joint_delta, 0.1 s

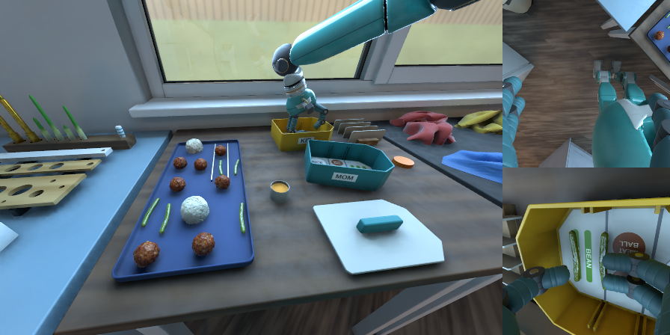R joints 58 76 -69 75 73 -88 -39, 396 -585 34, -29 -38 -88, 52 71 -48, 30, tips 0 -24 130, 12 23 131, -12 23 131. L joints 126 88 -74 121 -50 104 -24, 298 239 424, 0 0 -100, 0 -100 0, 126, tips 0 75 145, 12 -74 147, -12 -74 147. Torso joints 478. Base. Head -46 36. Camera 169 -63 267, 57 -58 -58, -72 -70 0

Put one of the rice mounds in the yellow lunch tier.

R540465470478452416514527t500486508i500519512m500519511 B500500500
